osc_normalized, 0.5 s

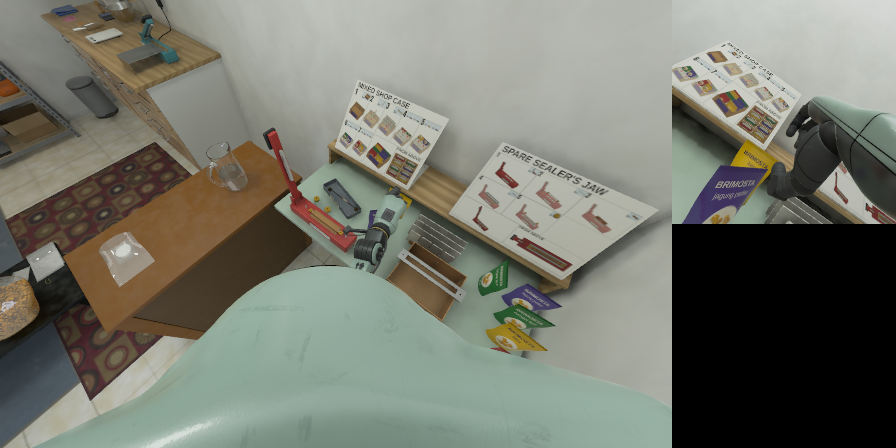R 559 -270 962, 55 -43 -72, 56 -45 70, 32, tips 21 21 132, 21 92 134, 8 52 89, -13 49 79. Camera 97 -8 1644, 51 -6 -86, -12 -99 0

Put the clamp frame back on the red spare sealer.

[-0.489, -0.486, -0.041, 0.136, 0.141, -0.110, 0.44, 0.000, 0.000, 0.000, 0.000, 0.000, 0.000, 0.000, 0.000, 0.000, 0.000, 0.000, 0.000]
